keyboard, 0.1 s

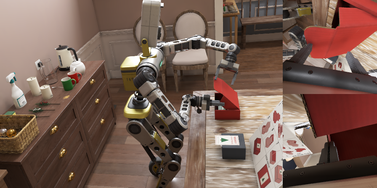R 359 885 1401, 97 11 -22, 22 -1 97, 2. L 404 801 1531, -42 76 -50, 91 38 -20, 95. Base. Camera 996, -7 47 88, 99 15 0

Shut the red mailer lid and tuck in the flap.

R> x2 L> a1 f10
